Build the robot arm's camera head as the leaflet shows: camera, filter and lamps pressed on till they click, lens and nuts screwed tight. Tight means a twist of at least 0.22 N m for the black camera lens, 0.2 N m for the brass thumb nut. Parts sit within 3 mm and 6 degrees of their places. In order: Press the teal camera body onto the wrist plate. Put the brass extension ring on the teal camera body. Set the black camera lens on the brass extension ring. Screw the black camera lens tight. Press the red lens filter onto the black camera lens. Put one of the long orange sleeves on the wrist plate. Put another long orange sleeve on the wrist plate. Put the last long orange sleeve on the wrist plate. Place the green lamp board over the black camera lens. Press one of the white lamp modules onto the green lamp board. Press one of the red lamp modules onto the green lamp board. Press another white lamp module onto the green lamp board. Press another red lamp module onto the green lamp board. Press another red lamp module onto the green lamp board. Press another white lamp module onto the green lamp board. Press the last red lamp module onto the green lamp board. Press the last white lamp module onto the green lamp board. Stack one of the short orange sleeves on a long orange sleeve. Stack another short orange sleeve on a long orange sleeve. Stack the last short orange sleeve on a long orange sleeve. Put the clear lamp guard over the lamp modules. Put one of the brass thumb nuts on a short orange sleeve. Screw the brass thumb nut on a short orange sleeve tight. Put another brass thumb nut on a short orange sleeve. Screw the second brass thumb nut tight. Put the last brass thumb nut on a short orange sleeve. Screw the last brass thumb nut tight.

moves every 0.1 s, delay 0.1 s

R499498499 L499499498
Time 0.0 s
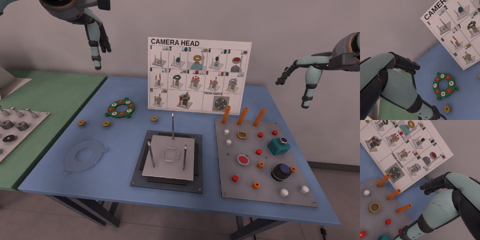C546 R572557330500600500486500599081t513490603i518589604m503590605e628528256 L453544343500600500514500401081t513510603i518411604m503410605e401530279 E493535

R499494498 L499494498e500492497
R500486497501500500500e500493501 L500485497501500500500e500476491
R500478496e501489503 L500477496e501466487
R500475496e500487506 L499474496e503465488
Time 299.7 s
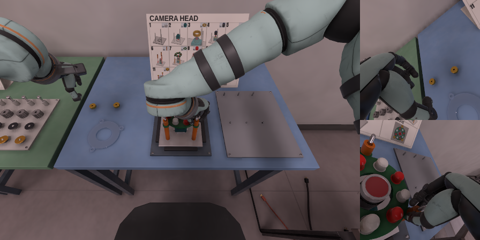C555 R513599317503600502581497558012t513524605i520546605m505551606e557519304 L430580328501600500535500406025t513487591i513434591m505464563e377529262 E500548

Ri500511500m500506500
Rt500498500i500509500m500505499
Rt500501500m500502499
hold
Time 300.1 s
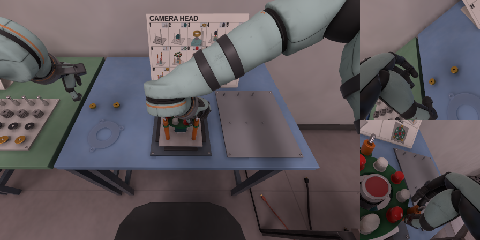C555 R513599317503600502581497558024t513520605i520556605m505557606e557519304 L430580328501600500535500406025t513487591i513434591m505464563e377529262 E500548

hold
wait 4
R501488499 L501493498500499500500
R502476499 L502492496500497500500
R504463499 L504510492500493501500
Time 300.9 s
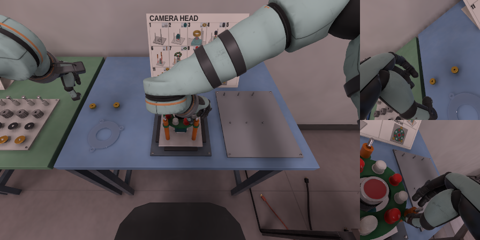C555 R513595317503600502581497558023t513522605i520557605m505557605e557518303 L430579327501600500537500407025t513487591i513434591m505464563e377529262 E500548

R509457500500499500500e515475487 L506532489500490501500
R523466503500494500500 L507542488500488500500
R536479507500489500500 L507544488500487500500t500502499i500498500
R545490509499486500500 L507544488500487501500
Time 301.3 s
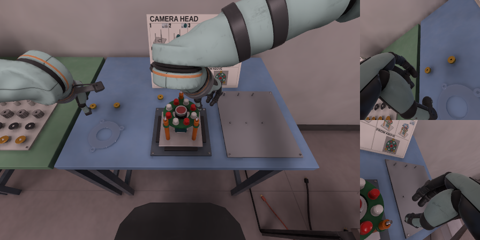C555 R520581319502600502577497563023t513522605i520557605m505557605e566507298 L432594323500600500551500414025t513487591i513434591m505464563e379532268 E500548

R549496508499486500500 L507544487500488501500t500502500
R551499508500486500500 L507544486500488500500
R550499508500486500500 L506541487500488500500
R549499508499486500500 L504533490500490500500
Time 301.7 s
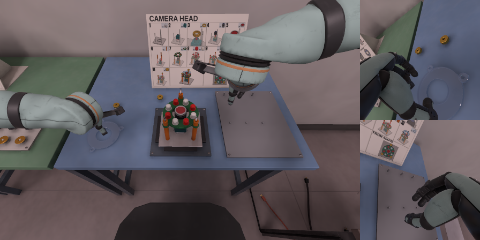C555 R541579323501600501562498579023t513522605i520557605m505557605e589506289 L434614318500600500566500425028t513489591i513433591m505464563e382542278 E500548

R549500508499486500500 L503523492500493500500e503532505
R549500509500486500500 L502511495e498528498
R547499508500486500500 L500503498501499500500
R538499506500489500500
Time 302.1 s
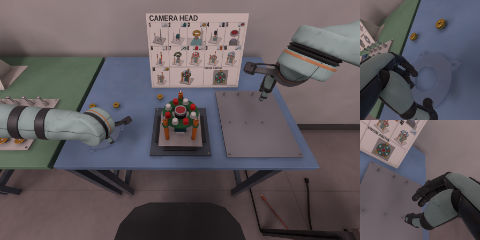C555 R562580327500600500543500590023t513522605i520557605m505557605e612511274 L435622316500600500572500431028t513489591i513433591m505464563e384554281 E500548

R528499504500492500500 L500498499500500500500
R514499502
hold
R499498500
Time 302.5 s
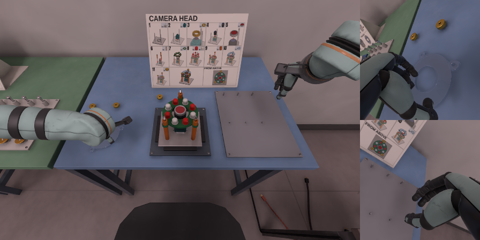C555 R572580329500600500533500594023t513522605i520557605m505557605e622516263 L435622316500600500573500431028t513489591i513433591m505464563e384554281 E500548

hold
hold
hold
hold
R499498499
